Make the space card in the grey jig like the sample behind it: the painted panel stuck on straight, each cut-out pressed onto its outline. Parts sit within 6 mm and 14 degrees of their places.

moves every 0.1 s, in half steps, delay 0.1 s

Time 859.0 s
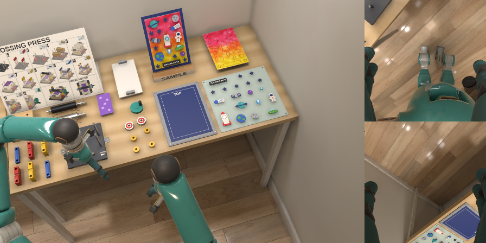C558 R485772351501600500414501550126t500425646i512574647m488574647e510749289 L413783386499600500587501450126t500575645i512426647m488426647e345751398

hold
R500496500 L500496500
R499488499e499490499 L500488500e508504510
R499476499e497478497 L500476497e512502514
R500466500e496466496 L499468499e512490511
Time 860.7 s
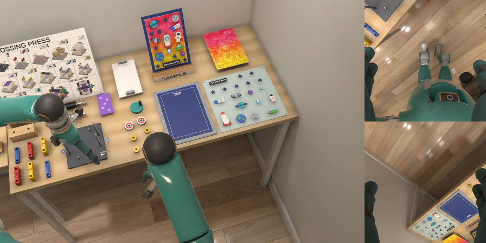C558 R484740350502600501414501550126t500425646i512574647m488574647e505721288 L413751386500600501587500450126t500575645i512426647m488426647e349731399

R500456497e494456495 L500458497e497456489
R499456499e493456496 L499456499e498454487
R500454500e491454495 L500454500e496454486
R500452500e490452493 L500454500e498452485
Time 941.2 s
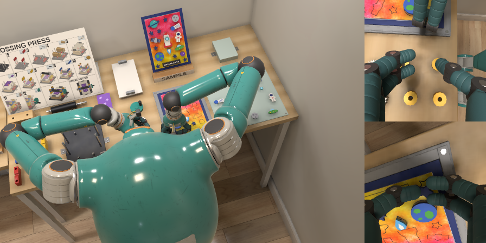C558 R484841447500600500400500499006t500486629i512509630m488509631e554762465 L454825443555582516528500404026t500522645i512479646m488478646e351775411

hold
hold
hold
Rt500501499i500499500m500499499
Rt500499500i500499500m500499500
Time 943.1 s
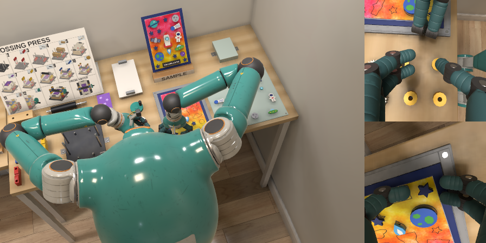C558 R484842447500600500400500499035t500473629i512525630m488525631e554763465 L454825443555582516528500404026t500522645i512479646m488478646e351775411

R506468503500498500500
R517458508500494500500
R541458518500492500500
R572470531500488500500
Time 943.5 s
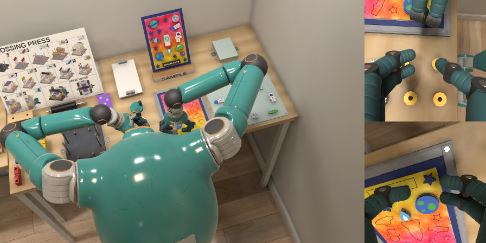C558 R486835448500600500400500496034t500474629i512525630m488525631e556758465 L454825443555582516528500404026t500522645i512479646m488478646e351775411

R594486539499486499500 L510504501
R601494543499486499500 L529508504
R601500543500486500500 L547516508
R603502545500484500500e570452431 L566520511
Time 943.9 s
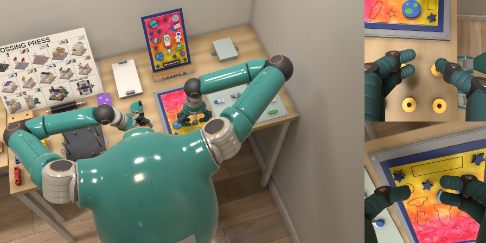C558 R506832457500600500401500486034t500474629i512525630m488525631e574748454 L458826444555582516528500404026t500522645i512479646m488478646e353777413

R604506543501484499500 L576524512
R601512543501484499500 L577526513500498500500
R588516537500486500500 L568522511
R565514529500490500500 L551516509
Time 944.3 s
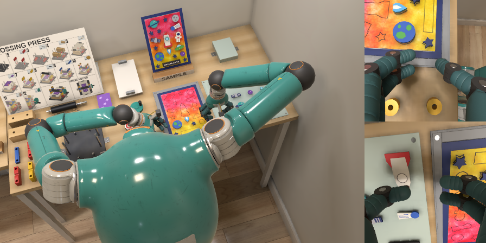C558 R528834466500600500403500475034t500474629i512525630m488525631e587740440 L474831447555582516528500404026t500522645i512479646m488478646e367784421

R539508517501494499500 L530510506
R516504506 L511504502500500500500
hold
hold
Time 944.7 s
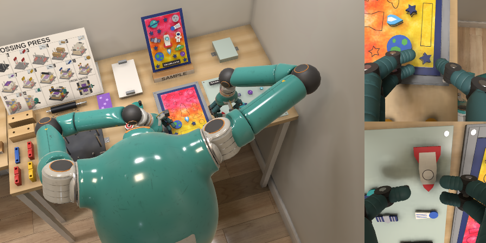C558 R535836469500600500404500472034t500474629i512525630m488525631e590738435 L480833448555582516528500404026t500522645i512479646m488478646e374787424

hold
R498516493 L518496489
R498530487 L534492477
R499536486 L530502479
R501530490 L516514488
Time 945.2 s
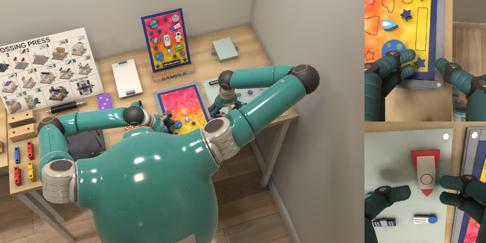C558 R534839468500600500404500472034t500474629i512525630m488525631e590740436 L483832445555582516528500404026t500522645i512479646m488478646e377788425

R500524494 L507516495
R500518497 L501512499
R500512500 L500510500
R500508500 L499512499
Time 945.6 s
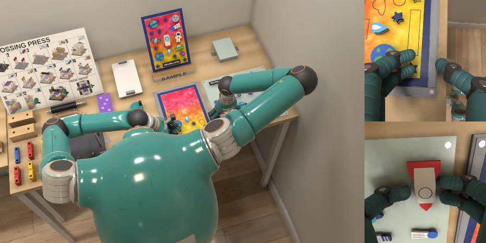C558 R534844466500600500404500472034t500474629i512525630m488525631e589743437 L486835444555582516528500404026t500522645i512479646m488479646e379790424

L499512499
Ri500501501 Lm500499501
Lm500499502
Rt500500501i500502502 L500512497
Rt500504501i500497501m500497501
Rt500505501i500496501m500496501
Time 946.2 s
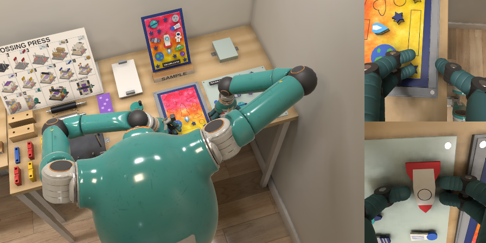C558 R534845466500600500404500472034t500474629i512524630m488525630e589743438 L486835444555582517528501404026t500522645i512479646m488479645e379790424

Lm500499502
Ri500496501m500496501 Lm500499503
R503506500t500500501i500496501m500496501
Rt500497500i500496500m500495500
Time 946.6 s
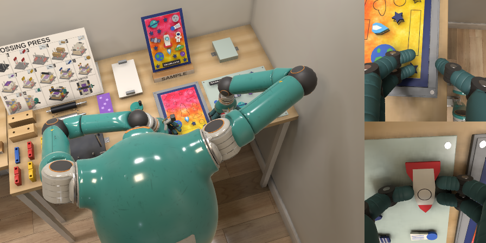C558 R534844466500600500404500472026t500478629i512520630m488521630e589743438 L486835444555582517528501404026t500522645i512479646m488479646e379790424

Ri500495500m500495500
Ri500501500m500495500 Lm500498502
Rt500501500i500501500m500501500
Rt500503500i500499500m500501500
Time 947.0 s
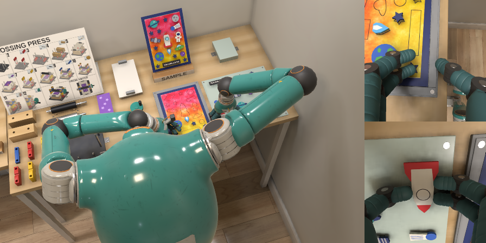C558 R534845466500600500404500472024t500476629i512517630m488516630e589743438 L485835444555582518528501404025t500522645i512479646m488480647e379790424

Rt500505499i500498500m500499500 Lm500497502
Ri500497500m500498500
R503504500i500497500m500497500 L501512499
R503498500 L501506499
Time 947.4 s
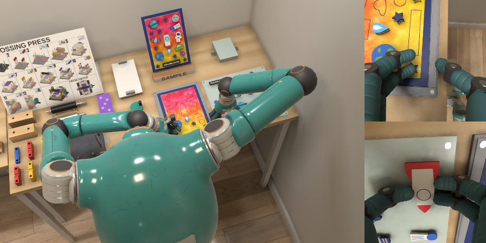C558 R534845466500600500404500472022t500478628i512517629m488517630e589743438 L485835444555582518528501404026t500522645i512479646m488479647e379790424

R503492500 L500496500m500497502
R501486501 L500486500
R500482500t500504499i500496499m500496499 L500478500
R500486500 L499484499m500501499
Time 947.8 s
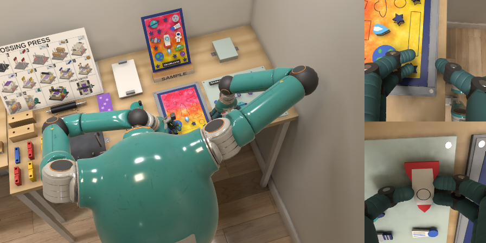C558 R535843466500600500404500472022t500478629i512517630m488516630e589742437 L486833444555582517528500404027t500522645i512479646m488477648e379789425

L500494500m500502498
hold
hold
R493480502 L484496515
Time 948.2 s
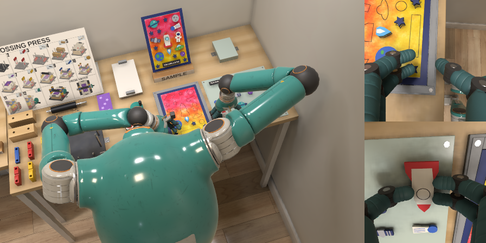C558 R535841466500600500404500472021t500478629i512516630m488516631e590741436 L486831444555582516528500404026t500522645i512479646m488479647e379788426

R485460505 L463490531
R458454513i500497499 L443486548
R430464523m500497499 L432484560
R414480530t500504499e452518565 L427482566
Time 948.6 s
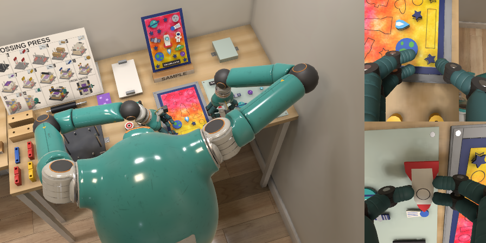C558 R528833468500600500404500472021t500478629i512516630m488516631e589739437 L477829451555582516528500404026t500522645i512479646m488479647e373784425

R410494534e441522571 L429482563
R408502533e434528570 L443484551
R408504533e429528563 L462488536
R409512531 L481496518
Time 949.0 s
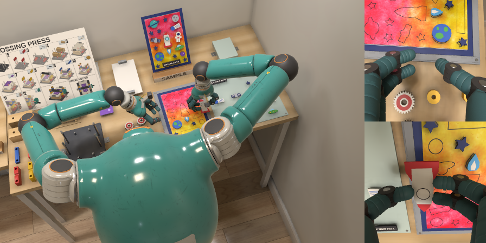C558 R509832475501600500404501472021t500478630i512516630m488516631e577744451 L463824463555582516528500404026t500522645i512479646m488479647e364776423

R412516531
R430518523499500501500
R451512518
R476506508
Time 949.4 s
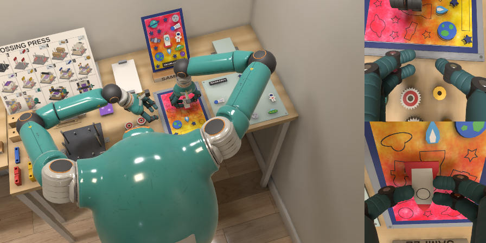C558 R492835481500600499404500472021t500478630i512516630m488516631e562751462 L462824465555582516528499404026t500522645i512479646m488479647e363775422

hold
hold
hold
hold
R501508496
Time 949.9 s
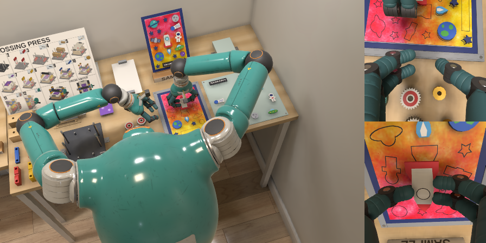C558 R490835482500600500404500472021t500478630i512516630m488516631e559752464 L462824465555582516528500404026t500522645i512479646m488479647e363775422

R501516493
R501520490
R501520490
R501520490
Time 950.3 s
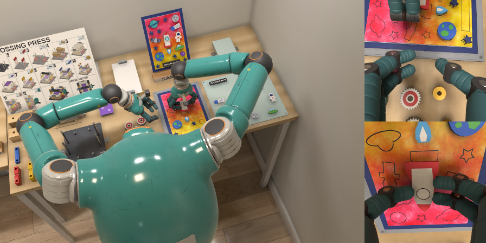C558 R491838480500600500404500472021t500478630i512516630m488516631e559753464 L462824465555582516528500404026t500522645i512479646m488479647e363775422

R500520492
R500516494
R500510497
R500504500
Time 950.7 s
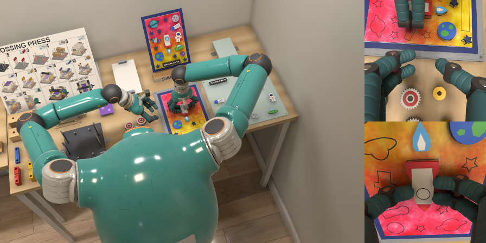C558 R491842479500600500404500472021t500478630i512516630m488516631e559755464 L462824465555582516528500404026t500522645i512479646m488479647e363775422

hold
hold
Rt500503499i500498499m500498499
Rt500501500i500499500m500499500
Rt500499500i500501500m500501500
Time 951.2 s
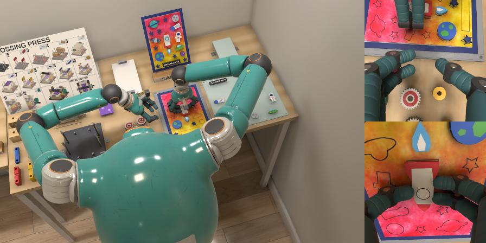C558 R491842479500600500404500472021t500478630i512516630m488516631e559756464 L462824465555582516528500404026t500522645i512479646m488479647e363775422

Rt500498500i500502500m500502500
Rt500497500i500504500m500504500
Rt500495500i500505500m500505500
Rt500494499i500509500m500510500
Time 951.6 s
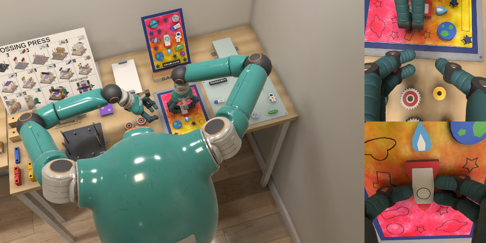C558 R491842479500600500404500472027t500475630i512519631m488518631e559756464 L462824465555582516528500404026t500522645i512479646m488479647e363775422

Rt500496500
Rt500499500
hold
hold
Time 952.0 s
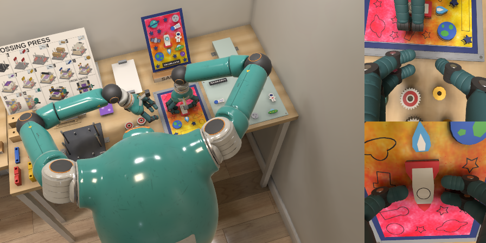C558 R491842479500600500404500472039t500471630i512527631m488527631e559756464 L462824465555582516528500404026t500522645i512479646m488479647e363775422

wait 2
R500490500
R500478500500498500500
R506466500500492500500
R516464501500484500500
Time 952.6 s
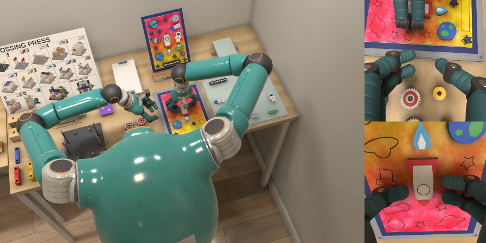C558 R491839479500600500405500470039t500472630i512527631m488528631e559755463 L462824465555582516528500404026t500522645i512479646m488479647e363775422

R537464504500474500500
R558470504500468500500
R570482507500466500500e551468468
R574494505499466499500e548474465
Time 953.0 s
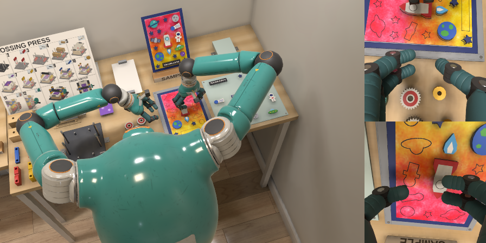C558 R500832479500600500412500452039t500472630i512527631m488528631e567749460 L462824465555582516528500404026t500522645i512479646m488479647e363775422

R575500506500466497500e548480462
R574500505501464499500e546480461
R575502503500464500500
R575500506500464500500 L501502501
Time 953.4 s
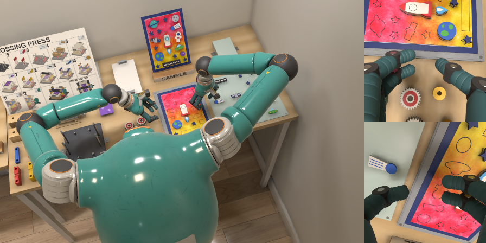C558 R516832480500600500428500431039t500472630i512527631m488528631e577744452 L462825465555582516528499404026t500522645i512479646m488479647e363775422

R575498509500466500500 L517504510
R577504505500466500500 L536514519
R577506505501464499500 L558520531
R575508506501464499500 L571526540
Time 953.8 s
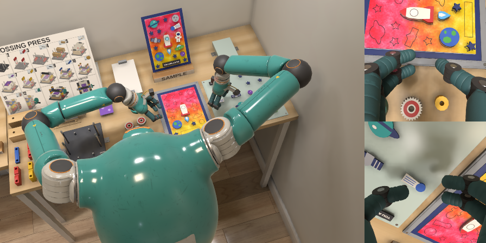C558 R532832482500600500447500415039t500472630i512527631m488528631e585740442 L467826468555582516528499404026t500522645i512479646m488479647e366777424

R574510508500464500500 L577528543
R573512506500466500500 L573528542501500501500
R558510504501472499500 L558522534
R538508502500482497500 L541514524
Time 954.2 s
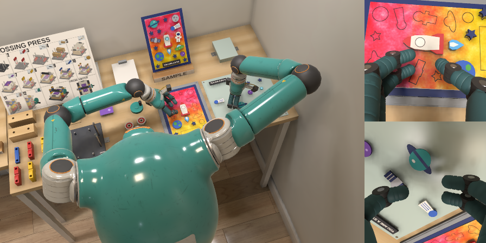C558 R548835483500600500470500404039t500472630i512527631m488528631e590738435 L483832476555582515528500404026t500522645i512479646m488479647e383780431

R518504501499490499500 L522506512
R506502500 L506502503
hold
hold
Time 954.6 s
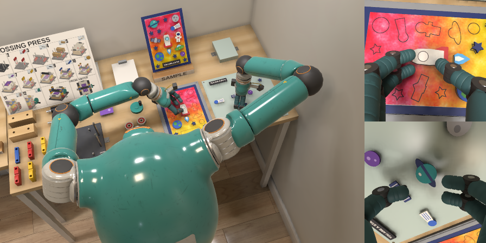C558 R551836483500600500477500403039t500472630i512527631m488528631e591737433 L487833479555582516528500404026t500522645i512479646m488479647e390780433

R506516500 L520494483
R510530498 L540490468
R511534497 L537500471
R508532497 L519512485
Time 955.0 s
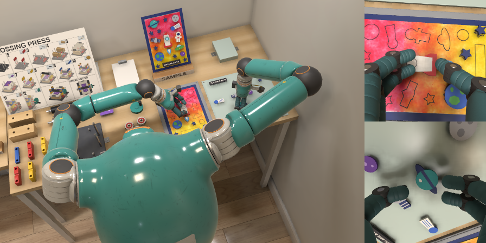C558 R553840483500600500477500403039t500472630i512527631m488528631e591739434 L492832474555582516528500404026t500522645i512479646m488479647e392780433

R504526498 L508518494
R500518500 L501518499
R500512500 L499518499
R500508500 L499522499
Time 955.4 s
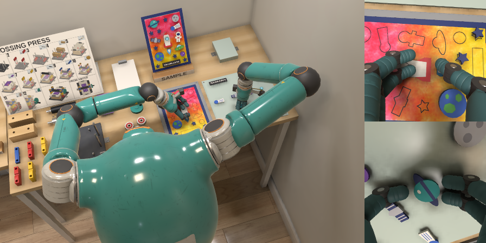C558 R553844483500600500477500403039t500472630i512527631m488527631e591741435 L494834474555582517528501404025t500522645i512479646m488480646e393782433

hold
Lm500498502
Rt500500499 L498520496m500497503
Rm500500501
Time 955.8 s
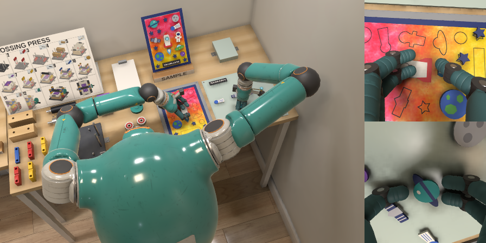C558 R553845483500600500477500403039t500472629i512527630m488527630e590741435 L494835474555581518528502404025t500522645i512479646m488480644e394782433

Rt500507500i500497501m500496501 Lm500497504
Rt500506501i500496501m500496501 Lm500496504
Ri500496501m500496501
Rt500497501i500496501m500496501 Lm500496504
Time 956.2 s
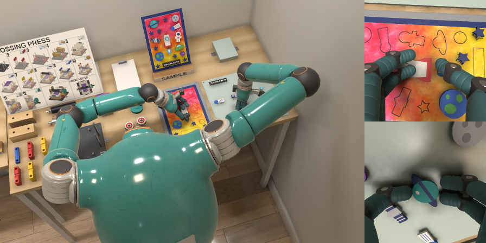C558 R553845482500600500477500403031t500476629i512524630m488524630e590741435 L494835474555581518528502404025t500522645i512479646m488480645e393782433

Rt500496500i500496501m500496501
Ri500496501m500496501 Lm500495504
Ri500496501m500496501
Ri500496501m500500501 Lm500494504
Ri500496501
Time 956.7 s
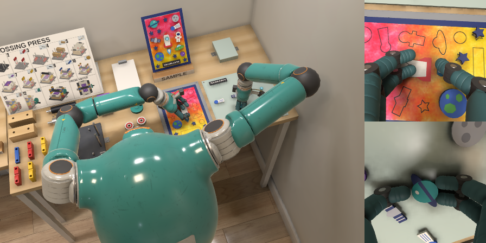C558 R553845482500600500477500403029t500473629i512519630m488520630e591741435 L494834474555581518528502404025t500522645i512479646m488480646e393782433

Ri500495500
Ri500495500
Rt500504500i500501500m500499500 Lm500493503
Rt500506499i500500499m500497499
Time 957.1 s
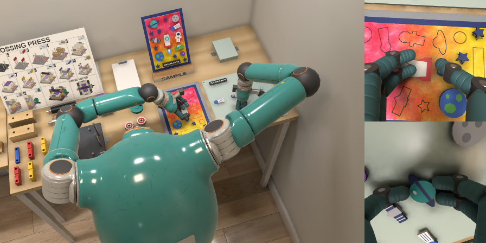C558 R553845482500600500477500403028t500473629i512515630m488520630e591741435 L494834474555581518528502404025t500522645i512479646m488480646e393782433

Rt500507498 Lm500492503
Rt500506499i500497499m500497499 L500520497
R501498501 L500510497m500491504
R501492501m500497500 L500496500
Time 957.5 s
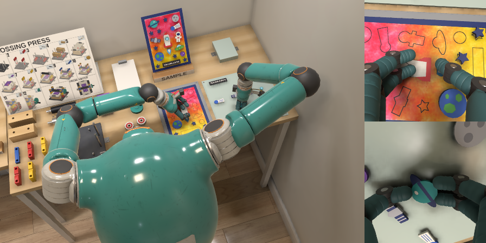C558 R553845483500600500477500403025t500476629i512517630m488519629e590741435 L494834473555582518528502404026t500522645i512479646m488479646e393782433

R500484500 L499486501
R500480500 L500478503
R500488500 L500482500m500503498
Lm500506497
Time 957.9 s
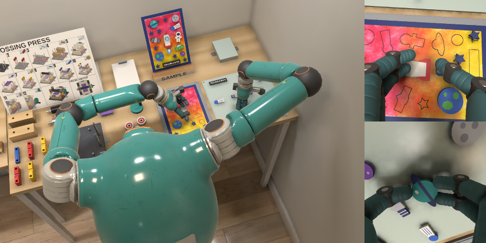C558 R553841483500600500477500403025t500476630i512517630m488519630e591740434 L494831473555582517528501404029t500522645i512479646m488472650e393780434

Lm500506497
R501502499
R499498499 L496502499
R492480500 L478500504
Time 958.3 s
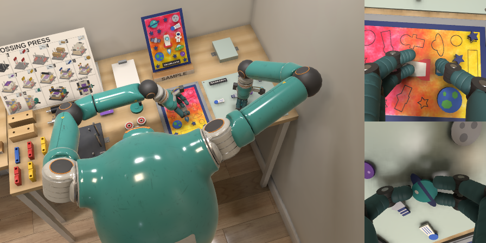C558 R553841483500600500477500403025t500476630i512517630m488519630e591740434 L494831473555582516528500404026t500522645i512479646m488478647e393780434

R480460504500496500500t500503498 L457498512
R451456507500494500500e489484512 L432494519
R424466509500492500500e480500531 L415492520
R407480513500492500500t500503499m500498499e468510547 L406490523
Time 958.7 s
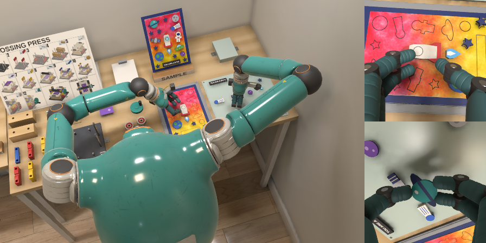C558 R546833484500600501480501402025t500476629i512517630m488519630e590737434 L483829476555582517528501404026t500522645i512479646m488478647e386778432

R403500512497492500500i500497499e462524557 L406498523
R399494519501492501500e452522559 L409484528
R400508512500492500500 L410500521
R399498516500490500500 L427490520
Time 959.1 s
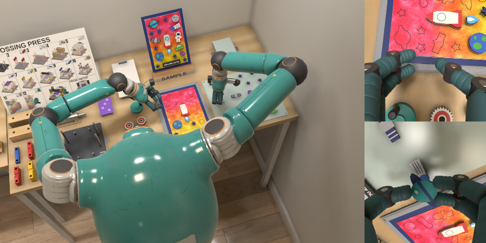C558 R525832487500600500486500401025t500476630i512517630m488518630e582741446 L463827481555582516528500404026t500522645i512479646m488478647e372776428

R400504515499490501500 L450498511
R399502516500492500500 L475498507
R400502515500492500500
R400506515501492501500e422518548
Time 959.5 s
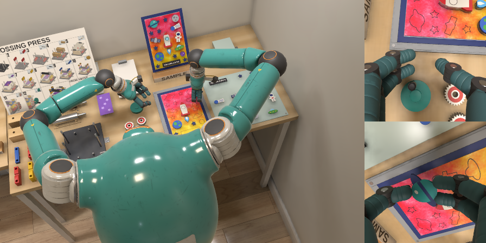C558 R504832490500600500492500400025t500476630i512517630m488518630e569746458 L453826484555582516528500404026t500522645i512479646m488478647e366775424

R403510515501492501500
R400514515500492500500
R404514513500492500500
R424512509500492500500
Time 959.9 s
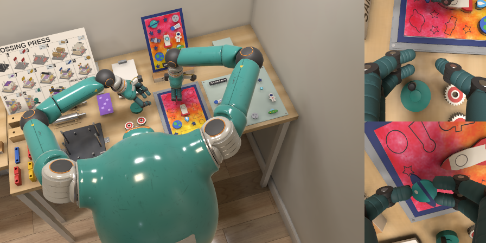C558 R482834493500600500499500400025t500476630i512517630m488518630e552751467 L454826484555582516528500404026t500522645i512479646m488478647e366775424

R448508507
R475504504
R493502502
hold
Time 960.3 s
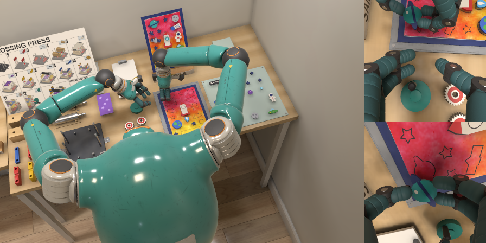C558 R473835495500600500501500400025t500476630i512517630m488518630e540754470 L454826484555582516528500404026t500522645i512479646m488478647e366775424

hold
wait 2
R504508498
R510516498500498500500
R511520499
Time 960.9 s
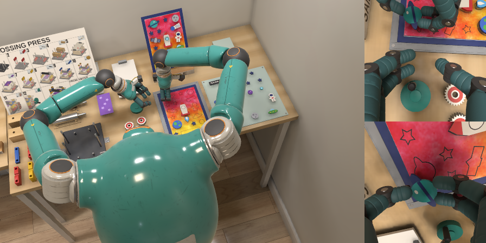C558 R473836494500600500502500400025t500476630i512517630m488518630e541755470 L454826484555582516528500404026t500522645i512479646m488478647e366775424

R508518500
R510518498
R510518498
R506516500
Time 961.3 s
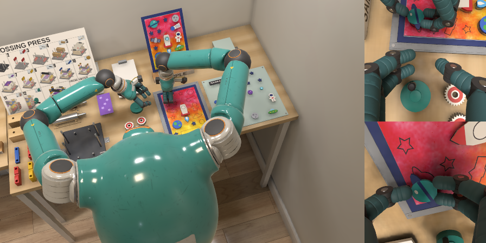C558 R475840494500600500502500400025t500476630i512517630m488518630e542757470 L454826484555582516528500404026t500522645i512479646m488478647e366775424

R501510501
R500504500
hold
hold
hold
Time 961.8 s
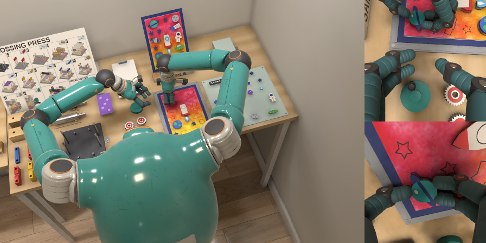C558 R476842494500600500502500400025t500476630i512517630m488518630e542758469 L454826484555582516528500404026t500522645i512479646m488478647e366775424

Rt500502499i500499500m500499500
Rt500501500i500499500m500499500
Rt500498500i500501500m500502500
Rt500497500i500503500m500503500
Rt500496500i500504500m500504500
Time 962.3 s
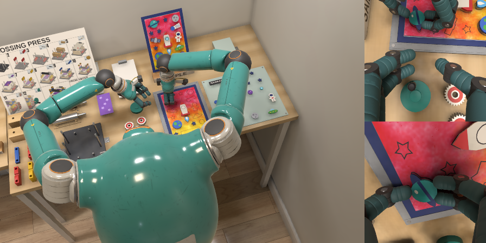C558 R476842494500600500502500400026t500475630i512517631m488519631e543758469 L454826484555582516528500404026t500522645i512479646m488478647e366775424

Rt500494500i500509500m500507500
Rt500498500
hold
hold
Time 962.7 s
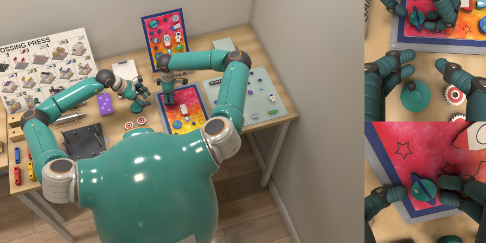C558 R476842494500600500502500400038t500470630i512524631m488525631e543758469 L454826484555582516528500404026t500522645i512479646m488478647e366775424

Rt500501500m500501500
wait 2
R500494500
R500484500e501484501
R506470503500498500500
